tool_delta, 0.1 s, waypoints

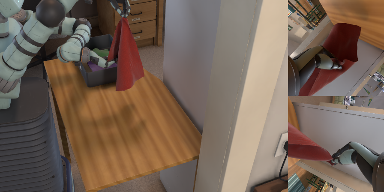R -75 636 1272, 33 61 -72, 90 2 43, 0, tips 13 40 104, 20 43 106, 2 38 105. L -122 848 1308, 78 11 62, -60 -18 78, 0, tips 11 -34 106, 18 -40 105, 4 -40 106. Base. Camera 1877, 0 63 78, 100 0 0

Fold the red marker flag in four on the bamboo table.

R500512503490506487500t503521491i496483492m502495497 L499512483506514502501t504474489i498515493m500509495 B500500500
